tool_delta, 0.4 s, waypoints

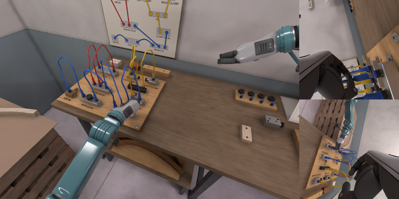R 254 252 429, -24 64 73, -95 1 -32, 10, tips 17 29 107, 18 65 108, 6 44 74. L -95 470 447, -24 40 88, -90 26 -36, 0, tips 18 -38 106, 19 -52 108, 7 -45 63. Base. Head -7 46. Camera 585, 0 72 70, 100 0 0

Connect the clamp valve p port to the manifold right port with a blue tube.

R500500500500500500501t500499500i500500500m500500500 L507504503499500497501t503476483i506522481m500500500 B500500500
